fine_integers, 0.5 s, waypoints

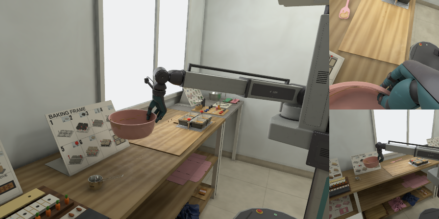R 562 654 236, 24 55 -80, -3 -82 -57, 0, tips 16 46 120, 22 60 122, 4 62 122, -13 58 118, -27 62 108. Base. Camera -222 1418 570, 64 -72 -25, -74 -67 4
56191,65371,23587,-25247,1375,-2889,0,1562,4646,12050,2214,6032,12167,354,6201,12201,-1289,5831,11787,-2715,6191,10773,0,0,0

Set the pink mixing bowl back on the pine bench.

55370,67966,13704,-24905,1438,-2851,0,1899,7365,10364,2086,4600,11657,376,5566,11976,-1253,5549,11690,-2704,6189,10773,2,-16,1
